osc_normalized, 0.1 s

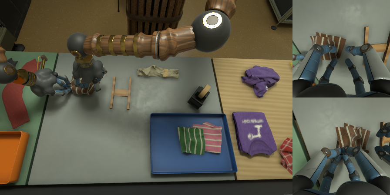R 468 -480 30, -22 39 -90, 80 60 6, 5, tips 0 -11 179, 12 -3 177, 0 13 181, -12 1 180. L 453 -335 77, -2 -10 -99, -56 82 -7, 46, tips 0 33 179, 33 0 179, 0 -33 179, -33 0 179. Base. Camera 824 -112 800, -37 7 -93, 1 100 7

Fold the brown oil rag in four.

[0.000, -0.005, 0.002, -0.006, -0.002, 0.000, 1.00, 0.000, -0.013, 0.007, 0.015, 0.001, 0.004, 0.002, 0.012, 0.014, -0.015, 0.001, 0.009, 0.004, 0.011, 0.003, 0.006, -0.011, -0.001, 0.52, 0.000, 0.000, 0.000, 0.000, 0.000, 0.000, 0.000, 0.000, 0.000, 0.000, 0.000, 0.000, 0.000, 0.000, 0.000]
